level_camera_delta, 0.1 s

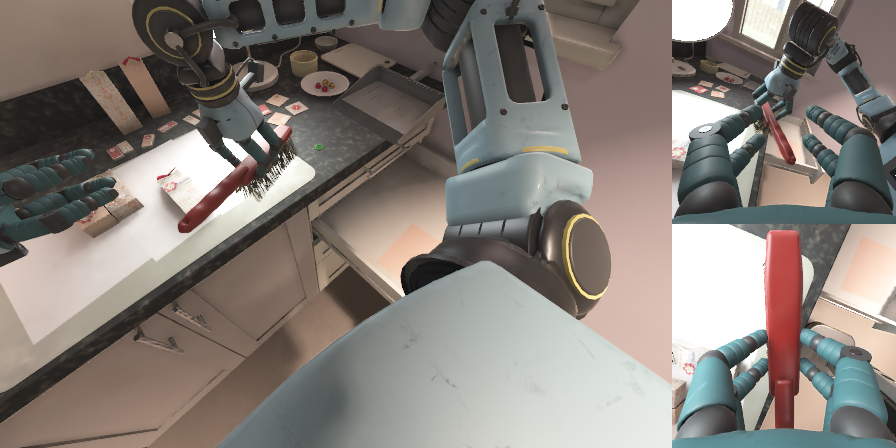R -143 312 353, 7 98 16, 91 0 -41, 29, tips 19 -22 130, 19 23 130, -19 22 131, -19 -23 130. L -279 212 212, 74 6 67, 63 -40 -67, 44, tips 19 30 131, 19 -30 131, -19 -30 131, -19 30 131. Camera 1340, 0 82 57, 100 0 0

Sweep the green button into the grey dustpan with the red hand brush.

R509500512500478500485t500527488i500460477m500460477r500541477 L536515511484495485501t500500500i500500500m500500500r500500500
